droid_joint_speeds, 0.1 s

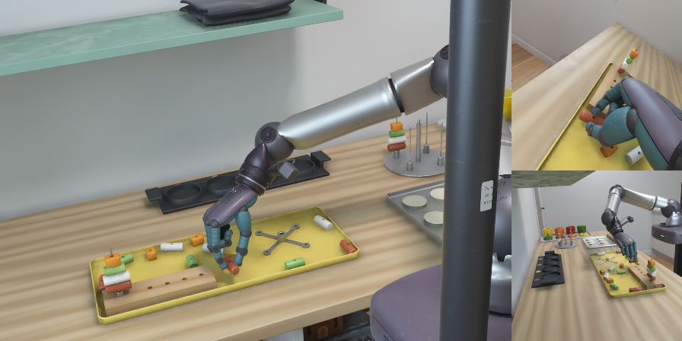R joints 23 71 71 94 -25 45 -56, 430 304 866, -22 11 -97, -13 98 14, 5, tips 15 32 124, 15 61 126, 6 44 69, -10 41 61, -22 40 55. Torso joints 638. Base. Camera -553 526 1498, 87 -26 -41, -32 -94 -9

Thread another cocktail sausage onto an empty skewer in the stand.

[0.64, -0.32, 0.09, 0.25, 0.17, -0.17, 0.24, 1.00, 0.000, 0.000, 0.000, 0.000, 0.000, 0.000, 0.000, 0.000, 0.000, 0.000, 0.000, 0.000, 0.000, 0.000, 0.000, -0.001, 0.000, 0.000, 0.00]
